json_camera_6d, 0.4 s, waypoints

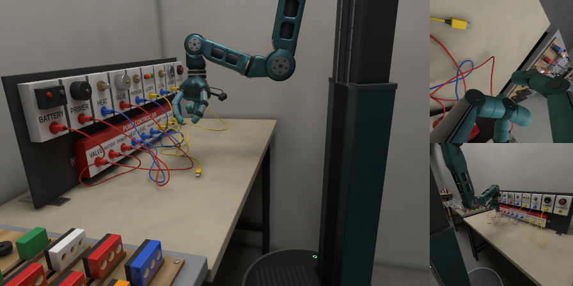R -76 -66 899, -14 88 -44, -21 -47 -86, 34, tips 0 27 114, 21 12 153, -21 12 152. Base. Camera 372, -5 -95 -30
{"arm": {"position": [-0.076, -0.066, 0.899], "rotation": [0.967, 0.027, -0.251, -0.210, -0.466, -0.860], "gripper": 0.034, "thumb": [0.000, 0.027, 0.114], "index": [0.021, 0.012, 0.153], "middle": [-0.021, 0.012, 0.152]}, "base": [0.000, 0.000, 0.000]}

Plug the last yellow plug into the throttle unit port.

{"arm": {"position": [-0.057, -0.064, 0.907], "rotation": [0.996, -0.027, -0.087, -0.090, -0.466, -0.880], "gripper": 0.033, "thumb": [0.000, 0.027, 0.113], "index": [0.021, 0.012, 0.153], "middle": [-0.021, 0.012, 0.152]}, "base": [0.000, 0.000, 0.000]}
